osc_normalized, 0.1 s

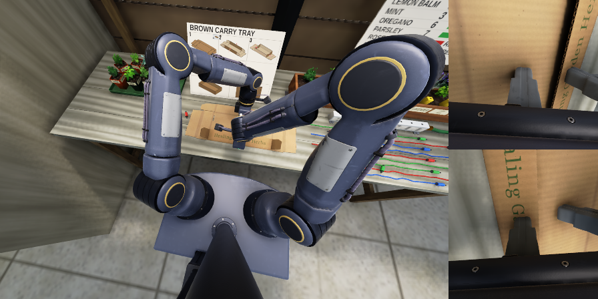R 356 0 25, 36 0 -93, 93 0 36, 0. L 430 -2 15, -33 0 -94, -94 1 33, 0. Base. Camera 27 11 642, 39 7 -92, 18 -98 0

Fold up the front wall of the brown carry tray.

[0.000, 0.000, 0.000, 0.000, 0.000, 0.000, 1.00, 0.000, 0.000, 0.000, 0.000, 0.000, 0.000, 0.99, 0.000, 0.000, 0.000]
